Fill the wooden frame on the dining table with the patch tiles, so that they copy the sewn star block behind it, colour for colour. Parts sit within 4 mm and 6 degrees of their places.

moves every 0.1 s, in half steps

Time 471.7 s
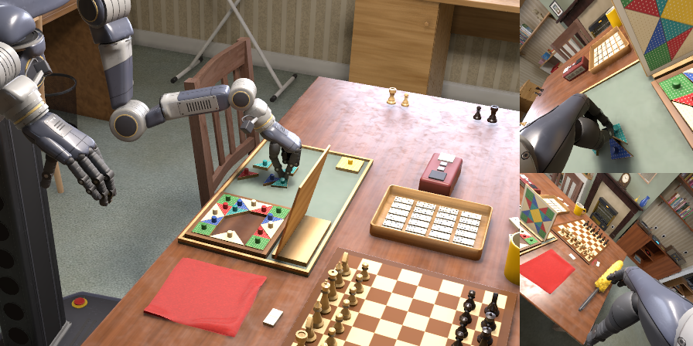C530 R427668516500600500597500475096t515488623i521606624m504606625r487607622l472604602e356678527 L522747665500600500401500515000t515460623i517449626m506457569r490459561l478460555e422718679

L500474507
L499478502
hold
L499498502
hold
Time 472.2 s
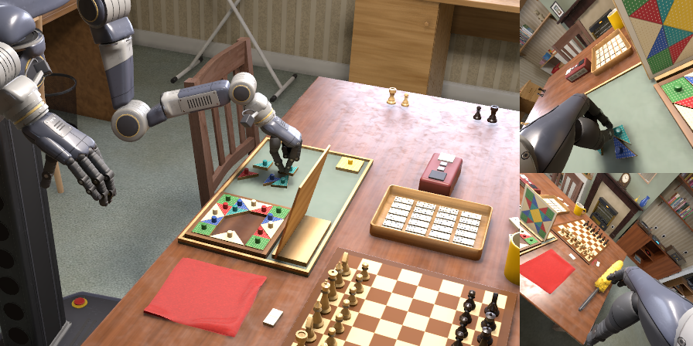C530 R427668516500600500597500475096t515488623i521606624m504606625r487607622l472604602e356678527 L522743665500600500401500515000t515460623i517449626m506457569r490459561l478460555e423717678

L499500502500502500500t500497499i500502499
L497500501500510500500t500501500i500498500m500500501r500500501
L498500499500518500500t500509500i499488501m500500504r500501503l500500502
L498502499500526500500t500515500i498481501m500500505r500501505
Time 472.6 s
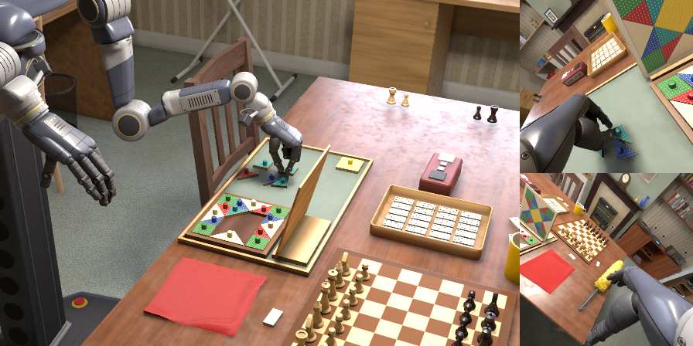C530 R427668516500600500597500475096t515488623i521606624m504606625r487607622l472604602e356678527 L522744665500600500403500524000t515464624i517443626m506457571r490459563l478460556e424717678

L497502498500532500500i498485500r500501503
L495502497500534500500t500508500i499493499m500500502r500500502l500500502
L496502495498534499500t500502500i499499499r500500501
L497502498498534499500t500500501
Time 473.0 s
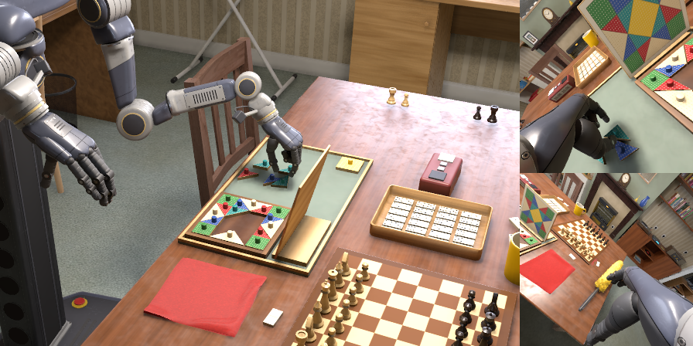C530 R427668516500600500597500475096t515488623i521606624m504606625r487607622l472604602e356678527 L521744664501600500412501548015t515475624i515432625m506457574r490460566l478460559e426717679

L497500498500532500500l501501501
L497502498500532500500t500499500e521492490
L497502498500534500500t500499500
L496502495500534500500
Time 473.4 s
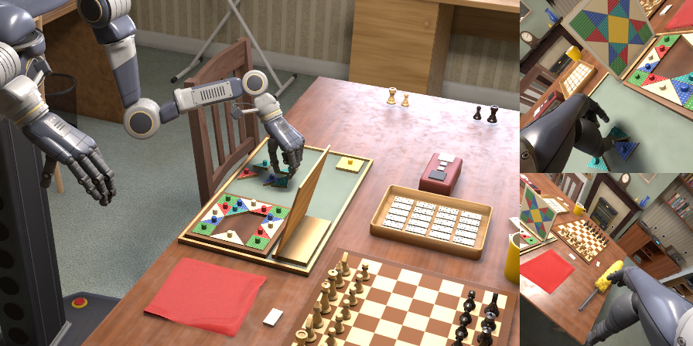C530 R427668516500600500597500475096t515488623i521606624m504606625r487607622l472604602e356678527 L521745663501600500428500569014t515474624i515432625m506457574r490460566l479461559e430716678

L497502498500532500500
L497502498499532502500t500499500
L497502498499532502500
L497500498500528500500
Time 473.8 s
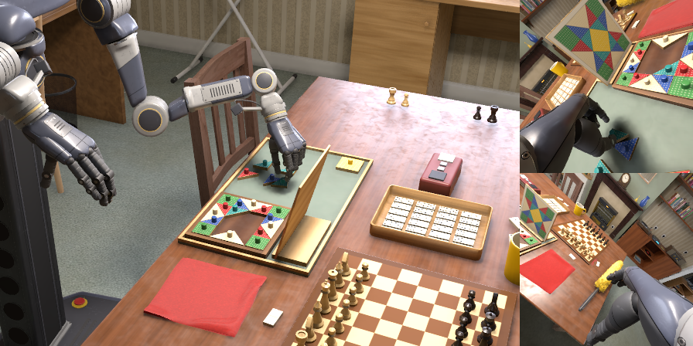C530 R427668516500600500597500475096t515488623i521606624m504606625r487607622l472604602e356678527 L520746662500600500446500584014t515473624i515432625m506457574r490460566l479461559e435714678

L498500499500522500500
L497500501500514500500
hold
hold
hold
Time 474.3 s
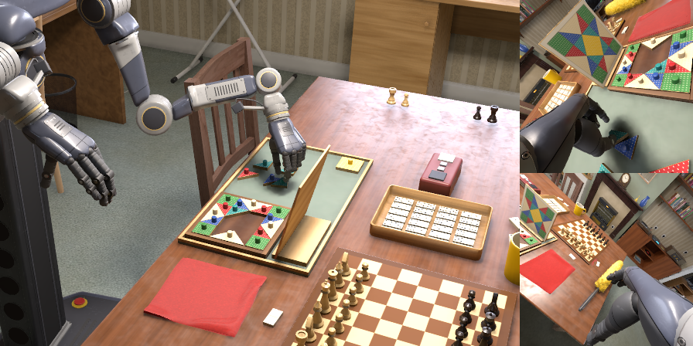C530 R427668516500600500597500475096t515488623i521606624m504606625r487607622l472604602e356678527 L520746661500600500454500589014t515473624i515432625m506457574r490460566l479461559e438713678

L500498500516498498500
L502498497532498495500
L501500496539500492500
L499500497536502493500
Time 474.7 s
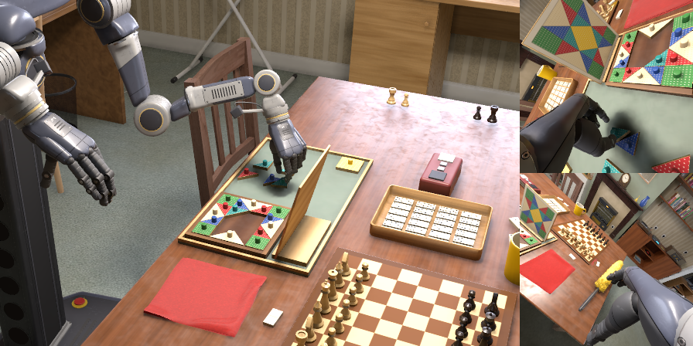C530 R427668516500600500597500475096t515488623i521606624m504606625r487607622l472604602e356678527 L521746661502599516453487587013t515473624i515432625m506457574r490460566l479461559e437713677

L498498499522500495500
L500498500
hold
hold
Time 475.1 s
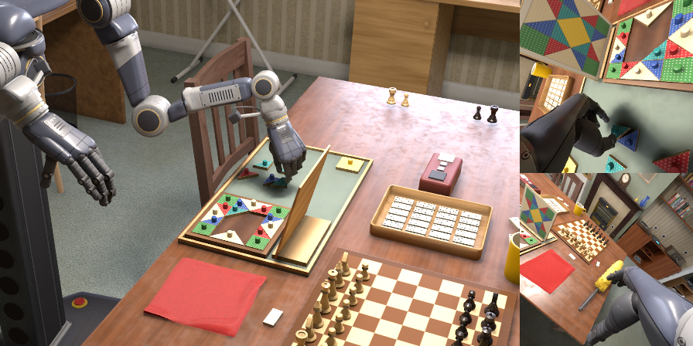C530 R427668516500600500597500475096t515488623i521606624m504606625r487607622l472604602e356678527 L521745661505596529452477585013t515473624i515432625m506457574r490460566l479461559e437713677

hold
hold
hold
L497500501
hold
hold
L498500503
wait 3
L496498502
